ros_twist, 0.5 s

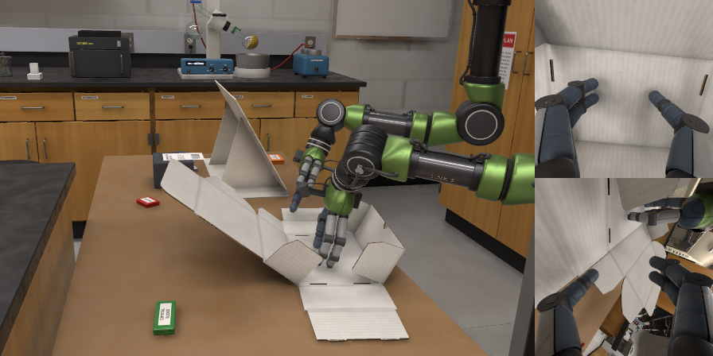R 478 -188 76, 39 81 -44, -16 53 83, 70, tips 0 -44 145, 12 43 147, -12 43 147. L 462 -4 21, 25 2 -97, -4 -100 -3, 70, tips 0 44 146, 12 -43 147, -12 -43 146. Base. Camera 692 947 464, -12 -95 -29, -99 11 3

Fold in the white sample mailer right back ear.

right_twist: {linear: {x: 0.090, y: 0.052, z: -0.040}, angular: {x: 0.08, y: -0.31, z: 0.45}}
right_gripper: {position: 0.070}
right_thumb: {thumb_x: 0.000, thumb_y: 0.000, thumb_z: 0.000}
right_index: {index_x: 0.000, index_y: 0.000, index_z: 0.000}
right_middle: {middle_x: 0.000, middle_y: 0.000, middle_z: 0.000}
left_twist: {linear: {x: 0.001, y: -0.001, z: -0.001}, angular: {x: 0.00, y: 0.00, z: 0.00}}
left_gripper: {position: 0.073}
left_thumb: {thumb_x: 0.000, thumb_y: 0.000, thumb_z: 0.000}
left_index: {index_x: 0.000, index_y: 0.000, index_z: 0.000}
left_middle: {middle_x: 0.000, middle_y: 0.000, middle_z: 0.000}
cmd_vel: {linear: {x: 0.000, y: 0.000}, angular: {z: 0.000}}
